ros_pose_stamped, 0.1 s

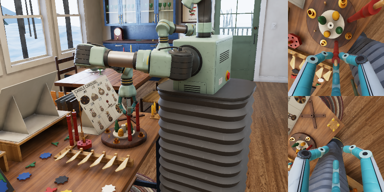R 388 -352 356, 0 0 -100, -90 -43 0, 44, tips 0 -30 146, 26 15 147, -26 15 147. L 396 46 190, 1 -1 -100, -32 -95 0, 16, tips 0 17 146, 15 -8 146, -13 -7 146. Base. Camera -333 1087 672, 49 -82 -30, -86 -51 -3
right_pose: {position: {x: 0.3884, y: -0.3521, z: 0.3556}, orientation: {x: -0.845, y: 0.534, z: 0.002, w: 0.000}}
right_gripper: {position: 0.0437}
right_thumb: {thumb_x: 0.0000, thumb_y: -0.0297, thumb_z: 0.1464}
right_index: {index_x: 0.0260, index_y: 0.0148, index_z: 0.1469}
right_middle: {middle_x: -0.0261, middle_y: 0.0148, middle_z: 0.1469}
left_pose: {position: {x: 0.3957, y: 0.0459, z: 0.1903}, orientation: {x: 0.987, y: -0.160, z: 0.003, w: 0.002}}
left_gripper: {position: 0.0163}
left_thumb: {thumb_x: 0.0000, thumb_y: 0.0165, thumb_z: 0.1458}
left_index: {index_x: 0.0146, index_y: -0.0081, index_z: 0.1460}
left_middle: {middle_x: -0.0134, middle_y: -0.0073, middle_z: 0.1460}
base: {forward: 0.0000, left: 0.0000, turn_left: 0.000}

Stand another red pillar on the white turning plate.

right_pose: {position: {x: 0.3886, y: -0.3522, z: 0.3554}, orientation: {x: -0.845, y: 0.534, z: 0.002, w: 0.000}}
right_gripper: {position: 0.0440}
right_thumb: {thumb_x: 0.0000, thumb_y: -0.0303, thumb_z: 0.1463}
right_index: {index_x: 0.0260, index_y: 0.0145, index_z: 0.1461}
right_middle: {middle_x: -0.0262, middle_y: 0.0148, middle_z: 0.1468}
left_pose: {position: {x: 0.3962, y: 0.0462, z: 0.1901}, orientation: {x: 0.987, y: -0.160, z: 0.003, w: 0.002}}
left_gripper: {position: 0.0014}
left_thumb: {thumb_x: 0.0000, thumb_y: 0.0052, thumb_z: 0.1401}
left_index: {index_x: -0.0004, index_y: 0.0019, index_z: 0.1370}
left_middle: {middle_x: 0.0025, middle_y: 0.0014, middle_z: 0.1364}
base: {forward: 0.0000, left: 0.0001, turn_left: 0.000}
